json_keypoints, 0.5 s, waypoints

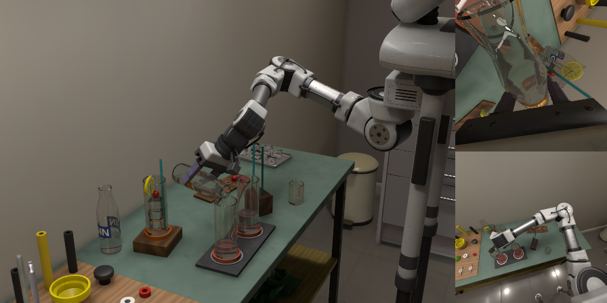R 653 368 1035, 60 23 -77, 33 80 50, 56. Base. Camera -78 1536 1701, 44 -81 -39, -88 -47 -1
{"arm": {"points": [581.8, 339.9, 1127.0, 640.9, 337.2, 1015.9, 666.0, 398.5, 1054.0]}, "base": [0.0, 0.0, 0.000]}

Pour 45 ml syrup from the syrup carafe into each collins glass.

{"arm": {"points": [578.6, 341.3, 1128.6, 642.5, 341.1, 1021.7, 663.4, 394.9, 1054.7]}, "base": [0.0, 0.1, 0.000]}
